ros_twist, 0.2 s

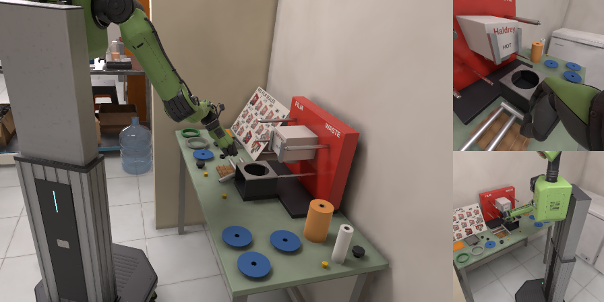R 288 -516 132, 38 -23 -89, -71 -70 -12, 10, tips 18 30 106, 18 66 108, 6 44 73, -10 40 66. Base. Camera -978 -714 775, 88 15 -44, 21 -98 8

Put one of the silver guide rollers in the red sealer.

twist: {linear: {x: -0.074, y: 0.009, z: -0.116}, angular: {x: 0.14, y: 0.46, z: -0.26}}
gripper: {position: 0.018}
thumb: {thumb_x: -0.005, thumb_y: -0.011, thumb_z: 0.005}
index: {index_x: 0.000, index_y: 0.000, index_z: 0.000}
middle: {middle_x: 0.000, middle_y: 0.000, middle_z: 0.005}
ring: {ring_x: 0.000, ring_y: 0.000, ring_z: 0.000}
cmd_vel: {linear: {x: 0.000, y: 0.000}, angular: {z: 0.00}}
